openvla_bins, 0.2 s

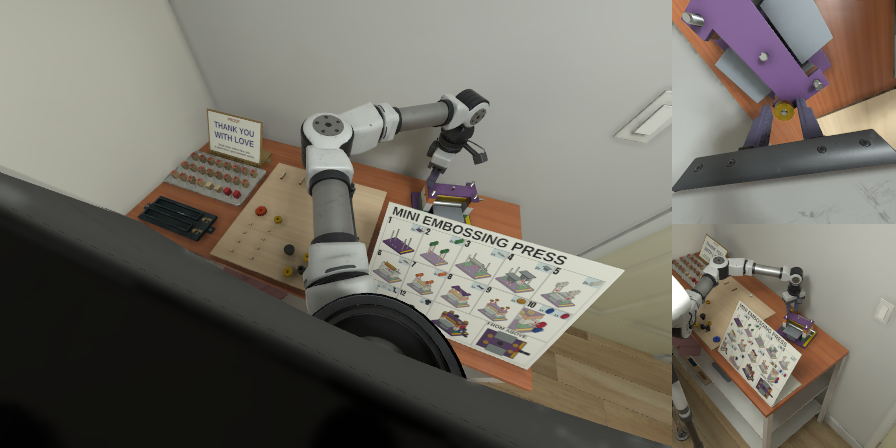R 303 -142 713, -1 55 83, -57 68 -46, 35. Base. Head 22 56. Camera 641, 0 -56 -83

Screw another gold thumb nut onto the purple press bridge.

128 124 123 128 128 128 95 128 128 128 128 128
